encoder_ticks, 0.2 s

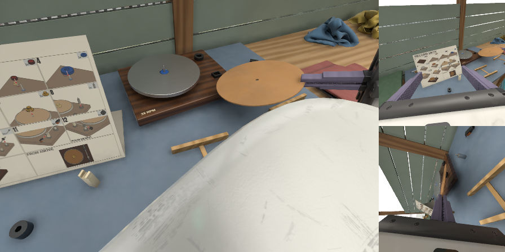R joints -41 23 97 105 -58 97 32, 181 -541 151, 90 33 -28, -26 -10 -96, 3. L joints 27 56 49 132 -65 98 9, 328 280 348, 65 -67 -35, -71 -70 3, 128. Torso joints 278. Base. Head -45 50. Camera 124 -54 423, 45 -45 -77, -71 -71 0
1580,2305,3152,3247,1391,3154,2411,3,2351,2682,2607,3547,1309,3165,2148,128,278,0,0,2048,1537,2617

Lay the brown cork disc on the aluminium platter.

1606,2371,3081,3262,1389,3120,2446,0,2350,2682,2608,3547,1309,3165,2148,128,278,0,0,2048,1537,2617
